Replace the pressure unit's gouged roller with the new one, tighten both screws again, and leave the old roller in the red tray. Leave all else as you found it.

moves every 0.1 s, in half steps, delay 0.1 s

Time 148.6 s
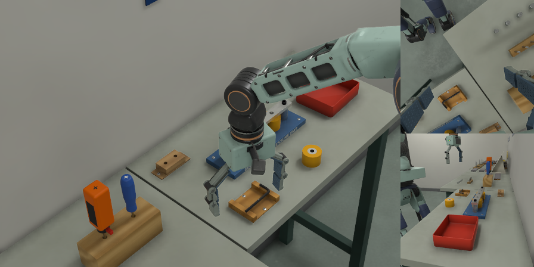C541 R512754488499600500411499454138e580641452

hold
B501499500
B503496500
B507491500
B511487500
B514483500
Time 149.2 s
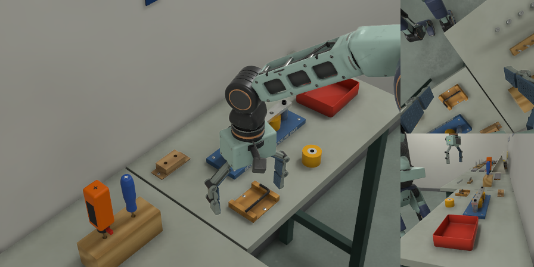C541 R513754490499600500411499454138e581641454

B516479500
B519476500
B522473499
B525470499
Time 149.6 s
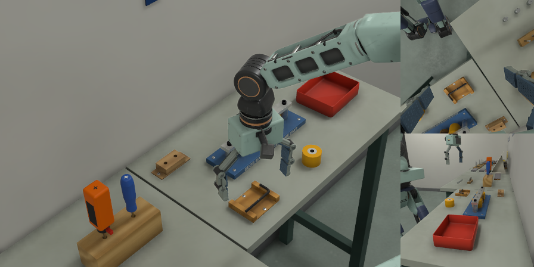C541 R518754500499600500411499454138e586641464

B527467500
B528466500
B529464500
B529463500
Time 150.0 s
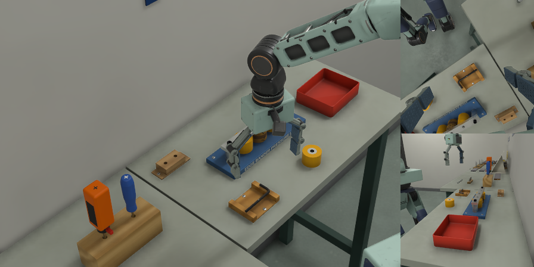C541 R526754519499600500411499454138e595641485

B530462500
B530462499
B530463499
B530464500
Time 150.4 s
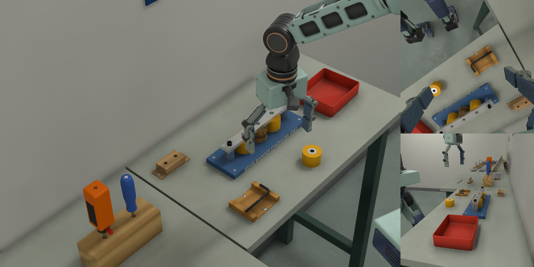C541 R534754536499600500411499454138e602641500

B529465500
B527466500
B525468499
B523472499
